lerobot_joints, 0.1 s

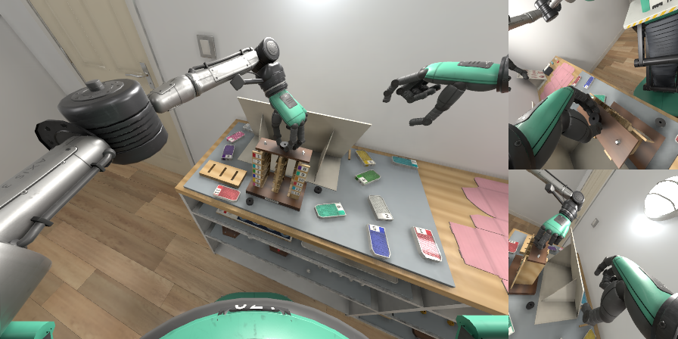R joints 96 93 -81 109 120 -50 -31, 470 -340 339, 27 22 -94, 72 60 35, 41, tips 15 9 117, 15 86 118, 6 44 75, -10 40 66, -22 39 59. L joints 92 0 -84 45 123 -93 -88, 483 -86 229, -1 -1 -100, 70 71 -1, 18, tips 15 -31 124, 24 -62 125, 6 -65 125, -10 -41 57, -22 -41 52. Torso joints 334. Base. Head 0 45. Camera 101 -1 539, 67 0 -74, 0 -100 0
{"right_j1.pos": 96.2, "right_j2.pos": 93.4, "right_j3.pos": -80.5, "right_j4.pos": 108.7, "right_j5.pos": 120.5, "right_j6.pos": -50.3, "right_j7.pos": -31.3, "right_grip.pos": 43, "right_thumb_x.pos": 14.8, "right_thumb_y.pos": 8.6, "right_thumb_z.pos": 116.8, "right_index_x.pos": 15.0, "right_index_y.pos": 85.6, "right_index_z.pos": 118.2, "right_middle_x.pos": 6.2, "right_middle_y.pos": 44.0, "right_middle_z.pos": 74.5, "right_ring_x.pos": -9.6, "right_ring_y.pos": 39.9, "right_ring_z.pos": 65.9, "right_little_x.pos": -21.6, "right_little_y.pos": 39.3, "right_little_z.pos": 59.1, "left_j1.pos": 91.9, "left_j2.pos": -0.4, "left_j3.pos": -84.3, "left_j4.pos": 44.5, "left_j5.pos": 123.1, "left_j6.pos": -92.6, "left_j7.pos": -87.7, "left_grip.pos": 19, "left_thumb_x.pos": 15.3, "left_thumb_y.pos": -30.9, "left_thumb_z.pos": 123.9, "left_index_x.pos": 23.7, "left_index_y.pos": -62.2, "left_index_z.pos": 125.3, "left_middle_x.pos": 6.3, "left_middle_y.pos": -65.4, "left_middle_z.pos": 125.0, "left_ring_x.pos": -9.9, "left_ring_y.pos": -41.1, "left_ring_z.pos": 56.7, "left_little_x.pos": -21.7, "left_little_y.pos": -41.3, "left_little_z.pos": 51.8, "t1.pos": 333.6, "forward.pos": 0.0, "left.pos": 0.0, "turn_left.pos": 0.0, "pan.pos": 0.0, "tilt.pos": 45.0}

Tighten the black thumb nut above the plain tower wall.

{"right_j1.pos": 96.3, "right_j2.pos": 93.4, "right_j3.pos": -80.5, "right_j4.pos": 108.8, "right_j5.pos": 120.4, "right_j6.pos": -50.3, "right_j7.pos": -31.2, "right_grip.pos": 43, "right_thumb_x.pos": 14.7, "right_thumb_y.pos": 8.1, "right_thumb_z.pos": 116.5, "right_index_x.pos": 15.0, "right_index_y.pos": 85.8, "right_index_z.pos": 118.1, "right_middle_x.pos": 6.2, "right_middle_y.pos": 44.1, "right_middle_z.pos": 74.6, "right_ring_x.pos": -9.7, "right_ring_y.pos": 39.8, "right_ring_z.pos": 65.9, "right_little_x.pos": -21.2, "right_little_y.pos": 39.5, "right_little_z.pos": 58.3, "left_j1.pos": 92.9, "left_j2.pos": -9.3, "left_j3.pos": -84.5, "left_j4.pos": 30.2, "left_j5.pos": 121.4, "left_j6.pos": -102.8, "left_j7.pos": -102.0, "left_grip.pos": 3, "left_thumb_x.pos": 14.3, "left_thumb_y.pos": -40.7, "left_thumb_z.pos": 120.9, "left_index_x.pos": 23.4, "left_index_y.pos": -58.4, "left_index_z.pos": 123.8, "left_middle_x.pos": 6.2, "left_middle_y.pos": -60.4, "left_middle_z.pos": 123.2, "left_ring_x.pos": -9.9, "left_ring_y.pos": -43.1, "left_ring_z.pos": 55.8, "left_little_x.pos": -21.7, "left_little_y.pos": -42.3, "left_little_z.pos": 50.8, "t1.pos": 333.8, "forward.pos": 0.0, "left.pos": 0.0, "turn_left.pos": 0.0, "pan.pos": 0.0, "tilt.pos": 45.0}
